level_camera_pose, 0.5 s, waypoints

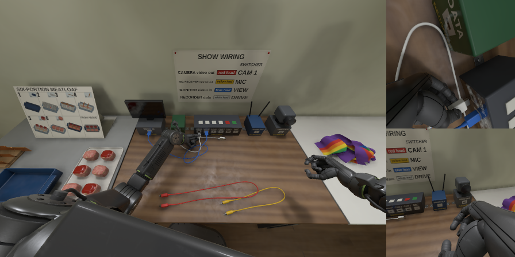R 388 431 190, -59 76 29, 48 4 87, 10, tips 15 23 91, 15 56 92, 5 36 62, -8 34 55, -18 33 50. L 30 597 450, 90 15 40, 21 -97 -9, 5, tips 15 -30 104, 19 -49 105, 6 -47 105, -8 -34 49, -16 -29 50. Base. Camera 637, 0 76 65, 100 0 0
R597608298441576529548504587010t500500500i500500500m500500500r500500500l500500500 L508649363590515540521403491005t500500500i500500500m500500500r500500500l500500500 B500500500

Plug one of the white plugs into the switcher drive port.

R597608298442576529548504587010 L507649366590517540523403489000t502471484i498515494m498515492l501500500
